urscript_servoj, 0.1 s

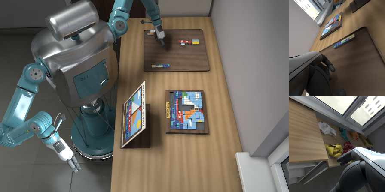R joints 48 56 -13 124 56 -101 36, 474 -329 230, 0 0 -100, 100 0 0, 96, tips 15 -12 123, 21 106 124, 4 106 125. L joints 57 135 -123 106 16 35 43, 64 565 43, 0 1 -100, -98 19 0, 32, tips 15 -15 108, 16 -79 109, 7 -43 74. Torso joints 289. Base. Camera 1015 -354 1299, -45 36 -82, 65 76 -2
servoj([0.8293, 0.9755, -0.2272, 2.1727, 0.9830, -1.7694, 0.6237]) # right
rq_move(0) # right
set_thumb([0.015, -0.012, 0.123]) # right
set_index([0.021, 0.106, 0.124]) # right
set_middle([0.004, 0.106, 0.125]) # right
servoj([0.9982, 2.3505, -2.1542, 1.8540, 0.2788, 0.6126, 0.7525]) # left
rq_move(171) # left
set_thumb([0.015, -0.015, 0.108]) # left
set_index([0.016, -0.079, 0.109]) # left
set_middle([0.007, -0.043, 0.074]) # left
set_torso([0.289])
set_base([0.000, 0.000, 0.0000])

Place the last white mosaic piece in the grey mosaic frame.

servoj([0.8297, 0.9751, -0.2283, 2.1733, 0.9819, -1.7702, 0.6243]) # right
servoj([1.0596, 2.2893, -2.2847, 1.5601, 0.1709, 0.9262, 0.6524]) # left
rq_move(169) # left
set_thumb([0.015, -0.014, 0.109]) # left
